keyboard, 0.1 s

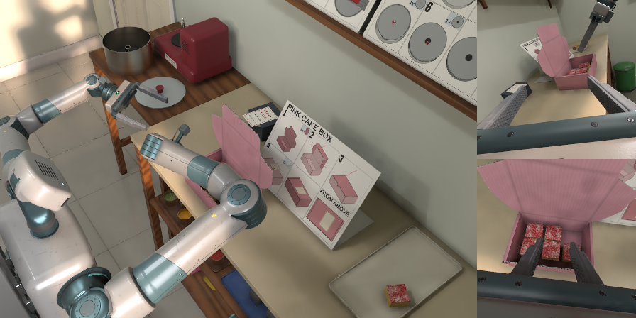R -94 1184 1124, 55 74 38, 57 0 -82, 56. L -303 1172 1388, 88 14 -45, -47 22 -86, 128. Base. Camera 2156, 0 71 70, 100 0 0

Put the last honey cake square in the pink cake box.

R> d18 f2 s14 e1 z2
